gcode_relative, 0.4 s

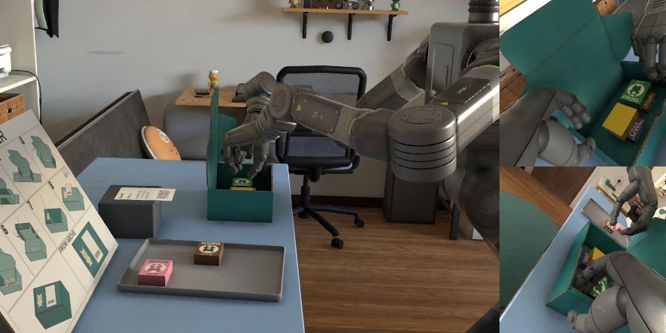R 465 -117 920, 1 14 -99, 4 99 14, 32, tips 15 24 124, 23 70 125, 6 70 125, -10 40 66, -21 39 59. L 498 85 973, 7 -24 -97, -83 52 -19, 21, tips 16 -32 122, 23 -68 124, 6 -67 124, -10 -40 65, -21 -39 59. Base. Camera 456 1343 1341, 2 -96 -27, -100 -3 3

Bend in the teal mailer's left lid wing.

T1 G91 G1 X-0.6 Y0.4 Z-9.4 A0.0 B0.0 C0.0 S20.5
T1 M100 (thumb) 0.6 5.4 -0.5
T1 M100 (index) 0.0 -5.9 0.0
T1 M100 (middle) 0.0 -7.7 0.1
T2 G91 G1 X-4.2 Y34.2 Z3.8 A0.2 B-5.5 C-15.1 S30.9
T2 M100 (thumb) -0.6 -1.5 0.3
T2 M100 (index) 0.5 2.7 0.1
T2 M100 (middle) 0.0 0.2 0.5
T2 M100 (ring) 0.0 -0.7 -0.5
T2 M100 (little) -0.5 0.0 -0.1
